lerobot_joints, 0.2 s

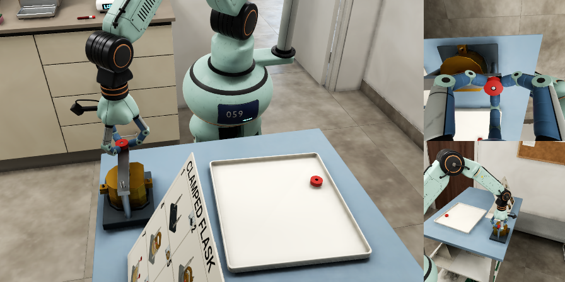R joints 45 31 93 4 50 167, 369 -385 121, -1 -4 -100, -83 56 -1, 26, tips 0 -22 132, 17 10 132, -17 11 132. Torso joints 287. Base. Camera 1155 -324 693, -79 17 -59, 21 98 -1
{"j1.pos": 44.7, "j2.pos": 31.3, "j3.pos": 93.0, "j4.pos": 3.9, "j5.pos": 49.6, "j6.pos": 167.0, "grip.pos": 18, "thumb_x.pos": 0.0, "thumb_y.pos": -22.4, "thumb_z.pos": 132.1, "index_x.pos": 16.9, "index_y.pos": 10.2, "index_z.pos": 132.4, "middle_x.pos": -17.2, "middle_y.pos": 11.5, "middle_z.pos": 132.4, "t1.pos": 287.1, "forward.pos": 0.0, "left.pos": 0.0, "turn_left.pos": 0.0}

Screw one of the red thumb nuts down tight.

{"j1.pos": 44.8, "j2.pos": 31.2, "j3.pos": 92.9, "j4.pos": 3.9, "j5.pos": 49.7, "j6.pos": 165.0, "grip.pos": 22, "thumb_x.pos": 0.0, "thumb_y.pos": -25.4, "thumb_z.pos": 132.2, "index_x.pos": 19.9, "index_y.pos": 11.8, "index_z.pos": 132.5, "middle_x.pos": -19.8, "middle_y.pos": 13.0, "middle_z.pos": 132.5, "t1.pos": 287.1, "forward.pos": -0.1, "left.pos": 0.0, "turn_left.pos": 0.0}
